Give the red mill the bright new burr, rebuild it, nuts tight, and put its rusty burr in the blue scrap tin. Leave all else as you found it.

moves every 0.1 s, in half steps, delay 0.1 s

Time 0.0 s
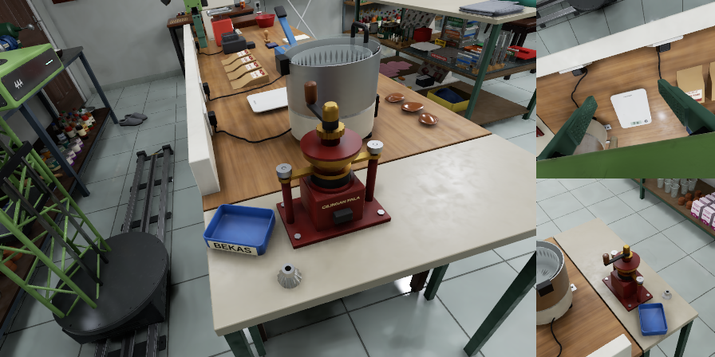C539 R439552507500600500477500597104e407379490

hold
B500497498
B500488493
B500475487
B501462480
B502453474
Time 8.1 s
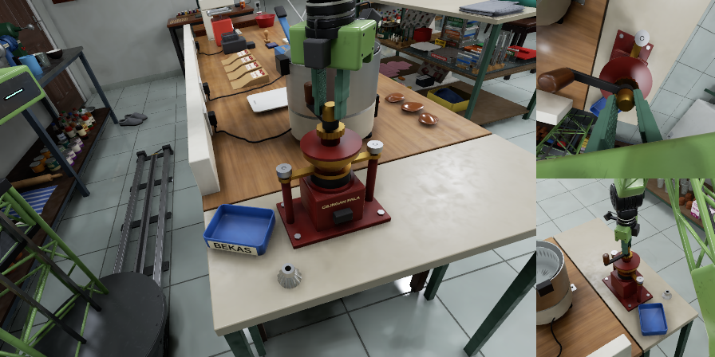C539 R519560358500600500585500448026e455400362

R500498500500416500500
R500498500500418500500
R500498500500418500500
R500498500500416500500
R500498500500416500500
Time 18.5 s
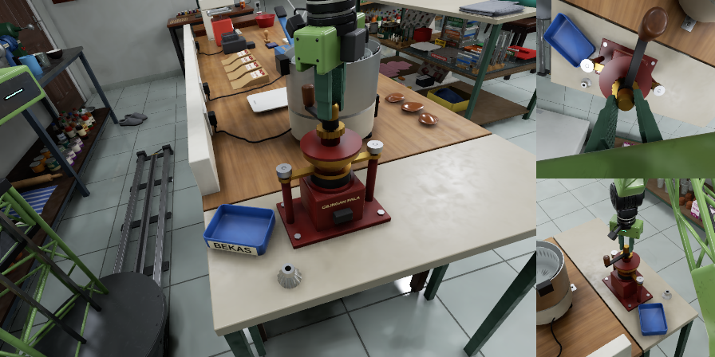C539 R519559358500600500554500584026e454400362

R499498501500418500500
R499498501500416500500
R499498501500416500500
R500498500500416500500
R499498499500416500500
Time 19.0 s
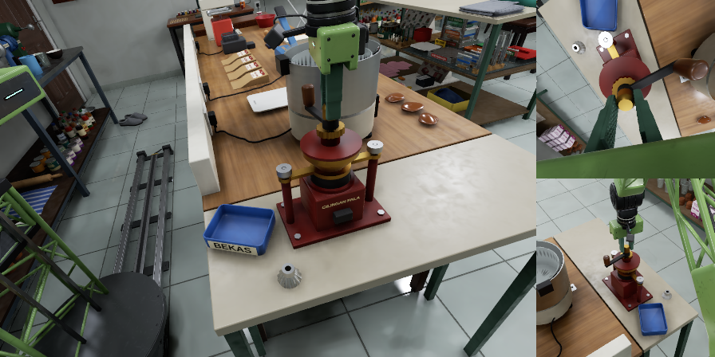C539 R519559358500600500480500598026e454400362

R500498500500418500500
R499498501500418500500
R500498500500416500500
R499498499500416500500
R499498499500416500500
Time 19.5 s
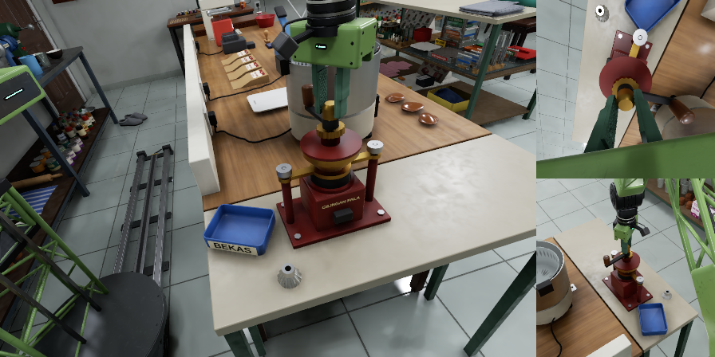C539 R519559358500600500417500556026e454400362

R500498500500416500500
R500498500500416500500
R500498500500418500500
R500498500500418500500
R500498500500416500500
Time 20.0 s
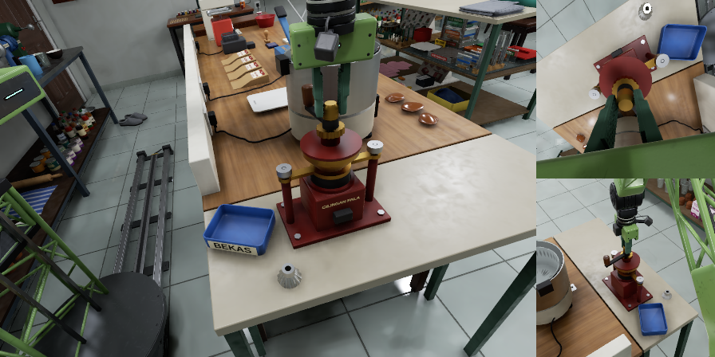C539 R519559358500600500401500483026e454400362

R500498500500416500500
R500498500500416500500
R500498500500416500500
R500498500500416500500
R500498500500418500500
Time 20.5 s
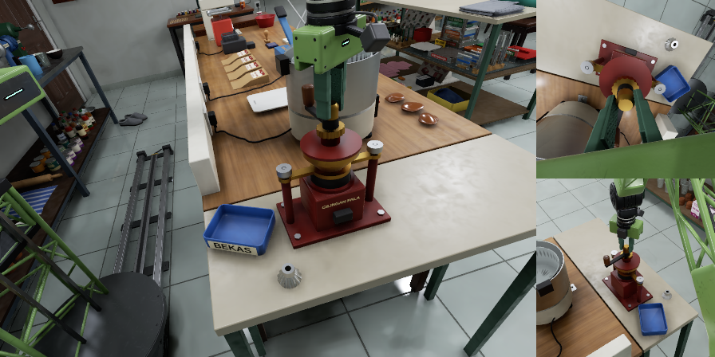C539 R519559358500600500442500419026e454400362

R500498500500428500500
R500498500500458500500
R500498500500486500500
hold
hold
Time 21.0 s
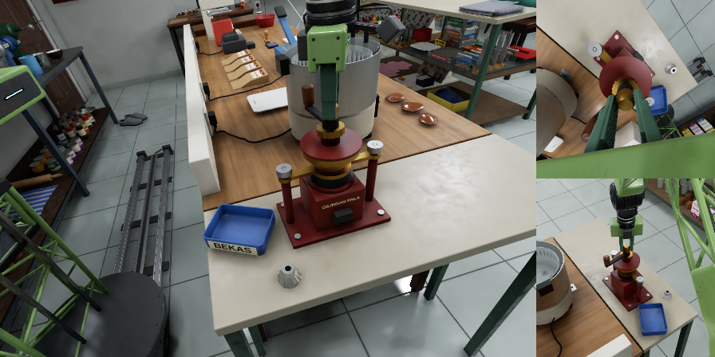C539 R519559358500600500472500404026e454400362

R500498500500500500510
hold
hold
hold
R500502500500510500500
R500502500500540500500
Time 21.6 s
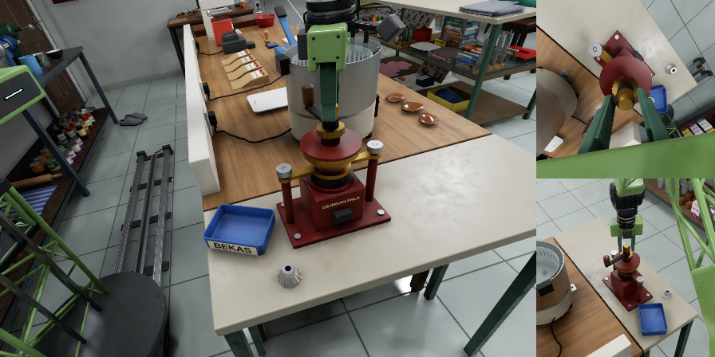C539 R519559358500600500472500404036e454400362

R500500500500570500500
R500500500500582500500
R500500500500584500500
R500500500500584500500
R500500500500582500500
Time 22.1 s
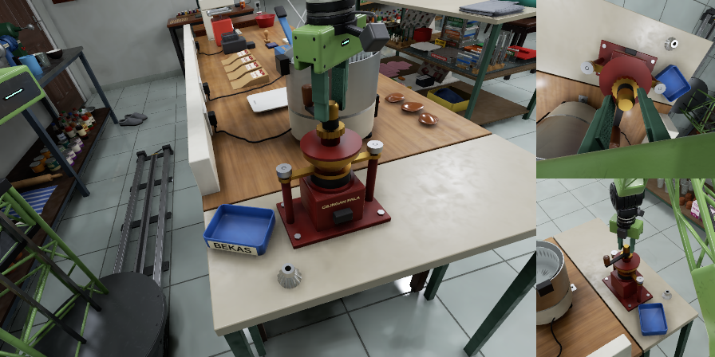C539 R519559358500600500419500441036e454400362

R500500500500582500500
R500500500500584500500
R500500500500584500500
R500500500500584500500
R500500500500582500500
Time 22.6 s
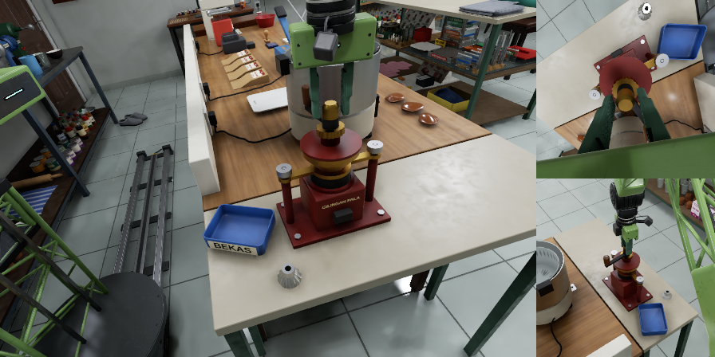C539 R519559358500600500401500515036e454400362

R500500500500582500500
R500500500500584500500
R500500500500584500500
R500500500500582500500
R500500500500582500500
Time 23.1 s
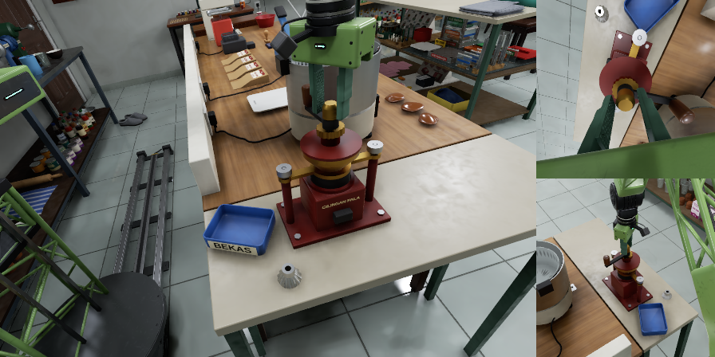C539 R519559358500600500439500579036e454400362

R500500500500584500500
R500500500500584500500
R500500500500584500500
R500500500500584500500
R500502500500582500500
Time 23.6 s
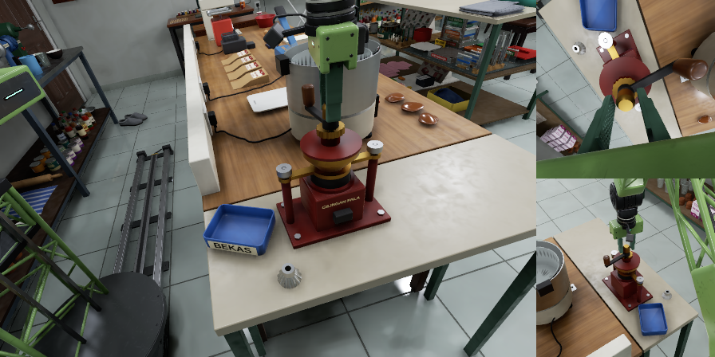C539 R519559358500600500512500599036e454400362

R500500500500582500500
R500500500500584500500
R500500500500584500500
R500500500500582500500
R500500500500582500500
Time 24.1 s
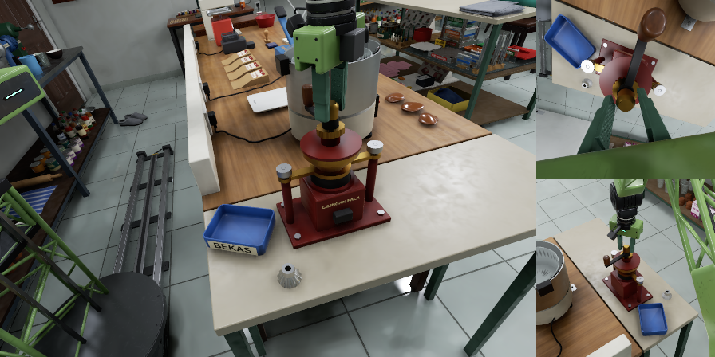C539 R519559358500600500578500563036e454400362

R500500500500584500500
R500500500500584500500
R500500500500584500500
R500500500500582500500
R500500500500582500500
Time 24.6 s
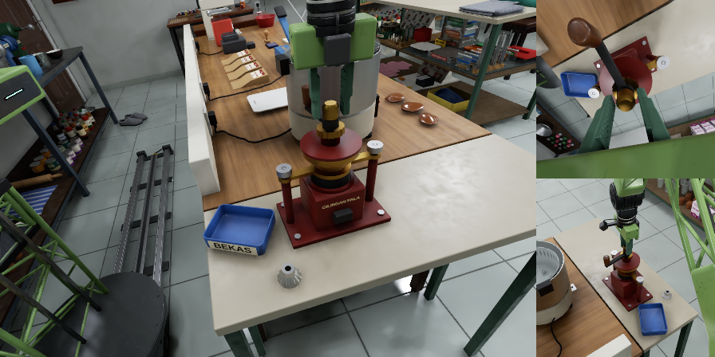C539 R519559358500600500600500490036e454400362

R500500500500584500500
R500500500500584500500
R500500500500582500500
R500500500500582500500
R500500500499584499500
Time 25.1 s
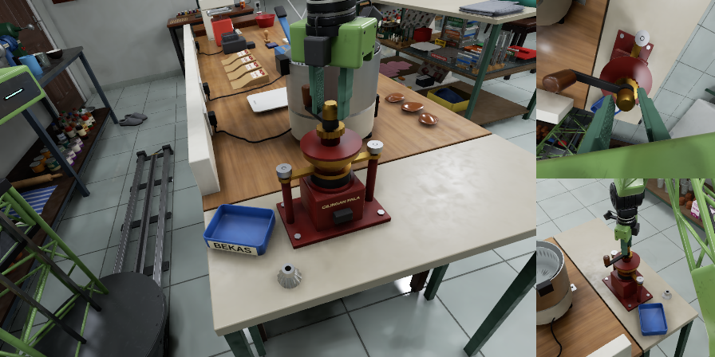C539 R519559358500600500565500424036e454400362

R500500500499584499500
R500500500500568500483
R500500500500536500500
hold
hold
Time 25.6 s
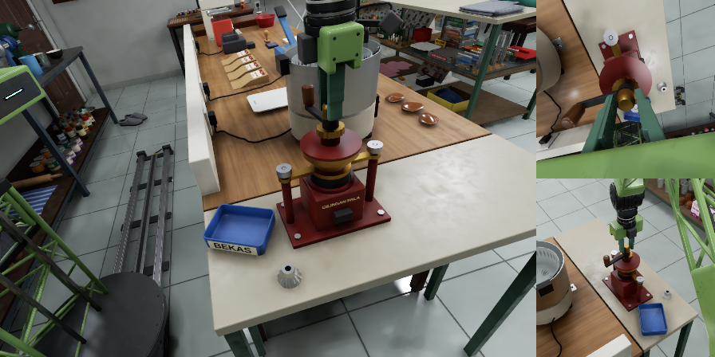C539 R519559358500600500515500401027e454400362

hold
R500500500500498500492
hold
hold
hold
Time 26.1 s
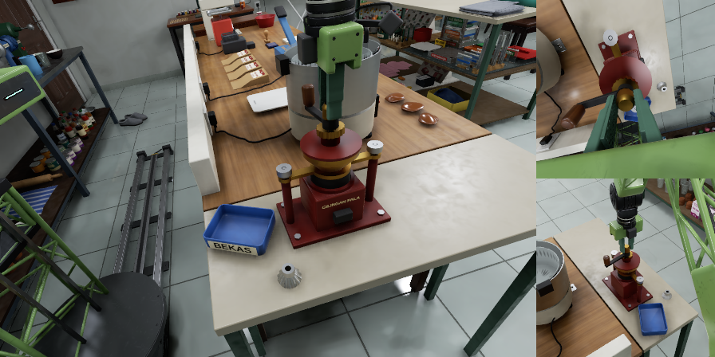C539 R519559358500600500516500401026e454400362

hold
R500502500
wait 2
R500502500500466500500
R500502500500432500500
R500502500500418500500
R500502500500416500500
R500502500500416500500
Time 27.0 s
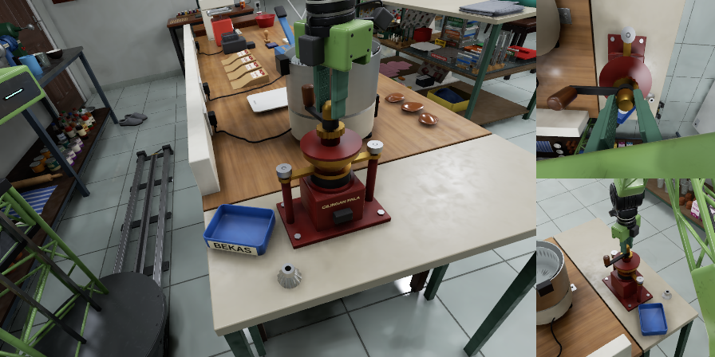C539 R519559358500600500565500424026e454400362

R500502500500416500500
R499502501500416500500
R499502501500414500500
R499502501500414500500
R500502500500416500500
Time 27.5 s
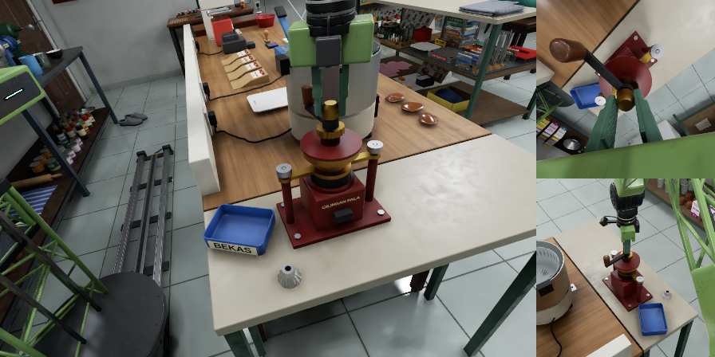C539 R519559358500600500600500491026e454400362

R499502501500416500500
R499502501500416500500
R499502501500416500500
R499502501500416500500
R499502501500416500500
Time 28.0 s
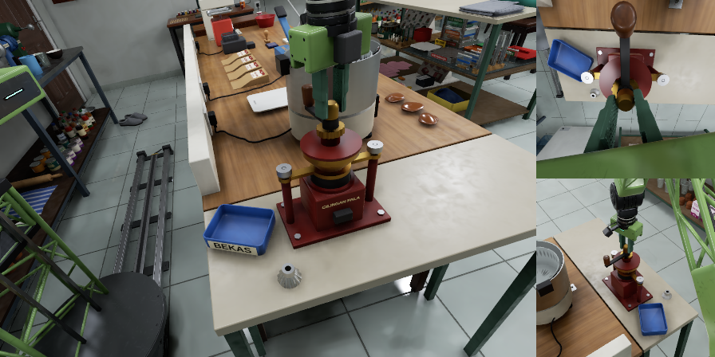C539 R519559358500600500578500563026e454400362

R499502501500416500500
R499502501500416500500
R499502501500416500500
R499502501500416500500
R499502501500416500500
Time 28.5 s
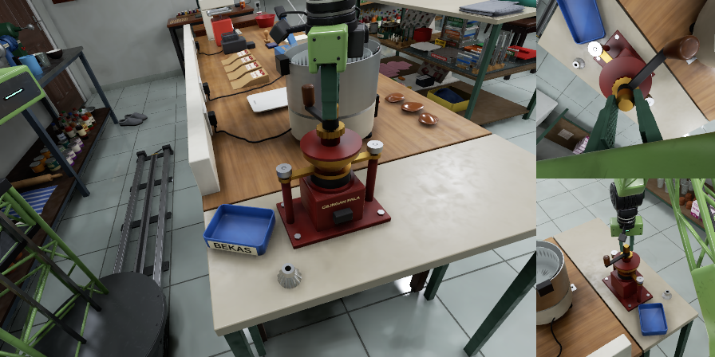C539 R519559358500600500512500599026e454400362

R499502501500416500500
R499502501500414500500
R499502501500414500500
R499502501500416500500
R500502500500416500500
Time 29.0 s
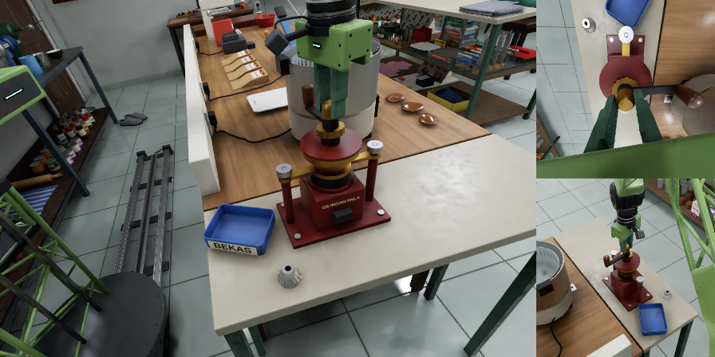C539 R519559358500600500439500579026e454400362

R500502500500416500500
R500502500500416500500
R500502500500416500500
R500502500500416500500
R500502500500416500500
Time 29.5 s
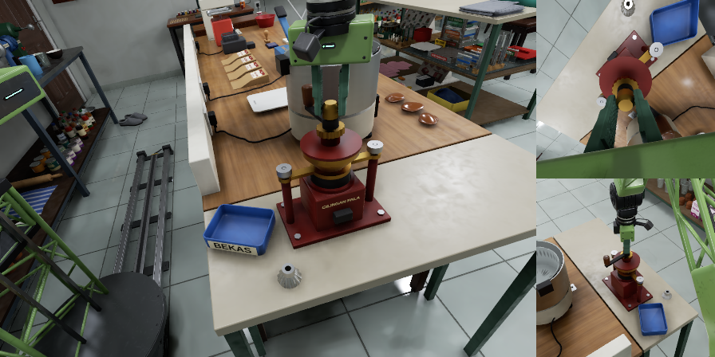C539 R519559358500600500401500514026e454400362

R500502500500416500500
R500502500500416500500
R500502500500416500500
R500502500500416500500
R500502500500416500500
